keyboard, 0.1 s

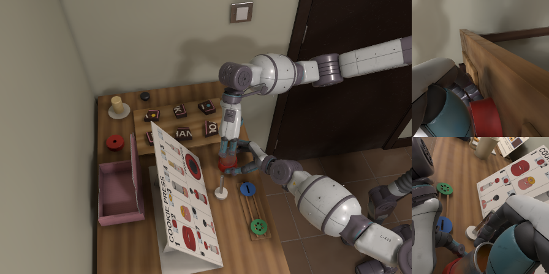R 85 1028 738, 3 100 1, -28 2 -96, 47, tips 22 18 153, 30 83 155, 5 88 155. L 86 1134 743, -86 50 6, -7 0 -100, 63, tips 20 -16 153, 30 -99 155, 5 -99 155. Base. Camera 2022, 0 80 60, 100 0 0

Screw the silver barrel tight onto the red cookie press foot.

R> a1 e10 x16 thumb 0 1 0 index 0 -1 0 middle 0 -1 0 L> x15
